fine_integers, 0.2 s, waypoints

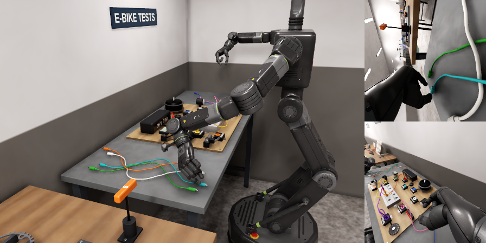R 432 -392 1114, -30 49 -82, 86 51 0, 11, tips 15 29 124, 15 65 125, 6 43 74, -10 40 66, -22 39 60. L 256 633 851, -71 0 -71, 1 -100 -1, 11, tips 15 -29 125, 15 -66 126, 6 -44 74, -10 -40 66, -21 -39 60. Base. Camera -36 1491 1421, 36 -86 -35, -93 -37 -2
43154,-39244,111391,-12779,-22404,-4000,1067,1539,2859,12436,1534,6526,12508,631,4326,7395,-1027,4013,6578,-2176,3919,5955,25569,63265,85105,-28978,-261,11990,1132,1520,-2871,12453,1539,-6641,12571,648,-4365,7410,-1005,-4024,6603,-2107,-3880,5955,0,0,0

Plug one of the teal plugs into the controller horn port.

43121,-39250,111406,-12751,-22456,-4016,1016,1528,2902,12439,1523,6505,12502,624,4348,7320,-1032,4003,6577,-2149,3922,5957,25663,63287,83291,-28313,-577,13419,1124,1537,-2880,12454,1524,-6630,12570,644,-4361,7416,-1006,-4023,6578,-2073,-3915,5938,-14,-37,-3
